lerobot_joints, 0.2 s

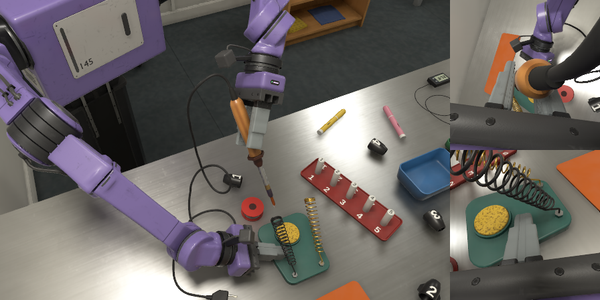R joints 98 1 21 61 -97 35 -151, 695 4 32, 53 73 -44, 81 -58 1, 0. L joints 139 32 44 104 -29 -27 114, 566 27 283, 40 -62 -67, -81 11 -58, 28. Torso joints 775. Base. Camera 864 -315 822, -45 43 -78, 69 72 -1
{"right_j1.pos": 97.8, "right_j2.pos": 1.3, "right_j3.pos": 21.2, "right_j4.pos": 60.5, "right_j5.pos": -96.7, "right_j6.pos": 35.1, "right_j7.pos": -151.0, "right_grip.pos": 0, "left_j1.pos": 139.1, "left_j2.pos": 31.8, "left_j3.pos": 44.2, "left_j4.pos": 104.1, "left_j5.pos": -28.9, "left_j6.pos": -27.3, "left_j7.pos": 114.3, "left_grip.pos": 29, "t1.pos": 774.6, "forward.pos": 0.0, "left.pos": 0.0, "turn_left.pos": 0.0}

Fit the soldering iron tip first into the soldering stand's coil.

{"right_j1.pos": 97.3, "right_j2.pos": 0.8, "right_j3.pos": 20.6, "right_j4.pos": 59.8, "right_j5.pos": -97.4, "right_j6.pos": 34.8, "right_j7.pos": -149.7, "right_grip.pos": 0, "left_j1.pos": 137.1, "left_j2.pos": 29.9, "left_j3.pos": 44.7, "left_j4.pos": 102.1, "left_j5.pos": -28.6, "left_j6.pos": -26.2, "left_j7.pos": 114.1, "left_grip.pos": 0, "t1.pos": 774.2, "forward.pos": 0.0, "left.pos": 0.0, "turn_left.pos": 0.0}
